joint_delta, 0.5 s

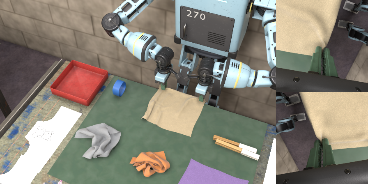R joints 72 33 -92 114 63 -84 -7, 334 -106 872, -1 1 -100, 100 1 -1, 5. L joints 64 30 -83 114 59 -93 -7, 326 92 872, -1 1 -100, -100 -2 1, 5. Torso joints 513. Base. Camera 1405 322 2158, -58 -31 -75, -44 90 -3

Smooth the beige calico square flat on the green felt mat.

R501500501503501498502525 L501500501504501497504525 B500500500
